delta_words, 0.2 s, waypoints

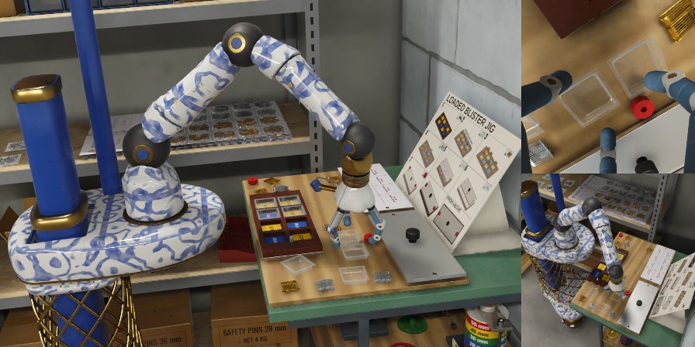R 166 709 1294, -3 98 19, 81 -9 58, 78, tips 0 -47 146, 40 24 146, -41 23 146. Base. Camera 766, -3 39 92, 100 6 0

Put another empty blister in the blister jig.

R down 1 tipaway 1 open 1t500500500i500500500m500500500
